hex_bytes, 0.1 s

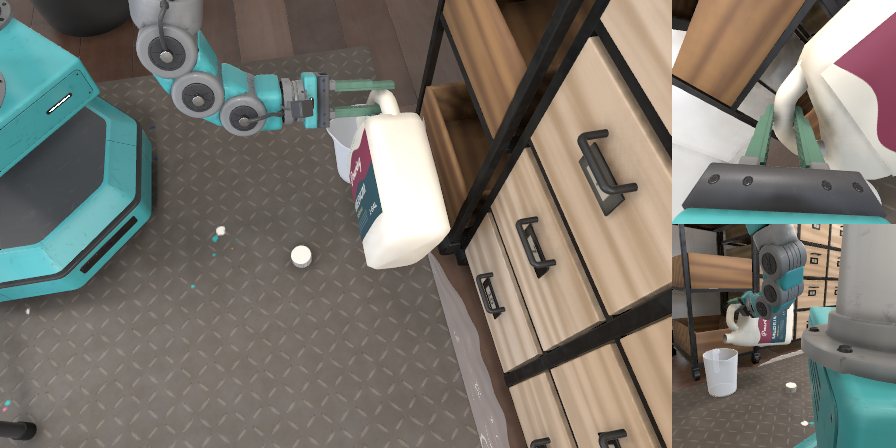R 74 604 535, 98 14 17, -1 81 -59, 26. Camera 917, -1 89 45, 100 1 0

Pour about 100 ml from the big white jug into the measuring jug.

7F27EA8037FD80F7C5FE0
